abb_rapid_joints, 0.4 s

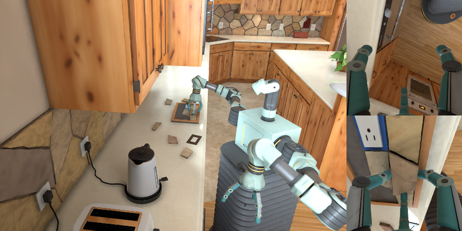R joints 97 124 -80 87 -136 127 -23, 76 -722 42, 10 1 -99, -51 86 -4, 62, tips 0 -39 146, 35 20 146, -33 18 146. L joints 102 66 -68 131 -131 142 -144, 363 319 148, 17 5 -98, -89 -42 -18, 142, tips 0 82 147, 71 -41 147, -71 -41 147. Torso joints 314. Base. Camera 901 911 891, -33 -83 -44, -93 37 1
T_ROB_R: MoveAbsJ [97.2,124.5,-80.1,87.4,-135.6,126.6,-22.7], vmax, fine, tool0;
T_ROB_R: g_MoveTo 62.2;
T_ROB_R: Set_thumb [0.0,-39.1,146.3];
T_ROB_R: Set_index [34.9,20.1,146.4];
T_ROB_R: Set_middle [-33.1,18.5,146.4];
T_ROB_L: MoveAbsJ [101.5,66.0,-68.0,130.5,-130.5,141.9,-143.5], vmax, fine, tool0;
T_ROB_L: g_MoveTo 142.1;
T_ROB_L: Set_thumb [0.0,82.0,146.6];
T_ROB_L: Set_index [71.1,-41.0,146.6];
T_ROB_L: Set_middle [-71.1,-41.0,146.5];
Set_torso [313.6];
Set_base [0.0,0.0,0.0];

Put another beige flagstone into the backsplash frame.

T_ROB_R: MoveAbsJ [97.5,124.6,-80.5,87.7,-135.6,126.2,-22.6], vmax, fine, tool0;
T_ROB_R: g_MoveTo 48.4;
T_ROB_R: Set_thumb [0.0,-38.1,146.3];
T_ROB_R: Set_index [33.9,20.1,146.4];
T_ROB_R: Set_middle [-32.1,18.5,146.4];
T_ROB_L: Set_index [71.1,-41.0,146.5];
